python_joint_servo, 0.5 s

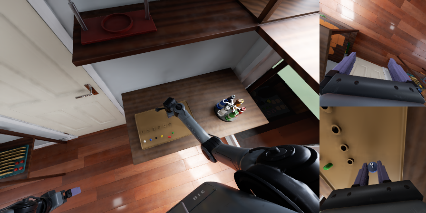R joints 7 5 -1 74 -17 -82 122, 457 -271 47, -1 -5 -100, 96 -26 0, 27. L joints 11 85 -35 119 -71 -16 119, 301 437 252, 0 0 -100, 0 100 0, 94. Torso joints 772. Base. Head -31 66. Camera 211 -31 942, 35 -22 -91, -52 -85 0
right.servo_j([0.122, 0.094, -0.021, 1.293, -0.294, -1.423, 2.136])
right.gripper.move(0.027)
left.servo_j([0.190, 1.479, -0.609, 2.084, -1.245, -0.281, 2.074])
left.gripper.move(0.094)
torso.move(0.772)
base.move(0.000, 0.000, 0.000)
head.move(-0.548, 1.144)

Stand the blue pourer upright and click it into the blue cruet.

right.servo_j([0.189, -0.098, 0.631, 1.237, -0.647, -1.425, 1.815])
right.gripper.move(0.000)
left.servo_j([0.191, 1.478, -0.609, 2.085, -1.246, -0.282, 2.075])
head.move(-0.546, 1.144)
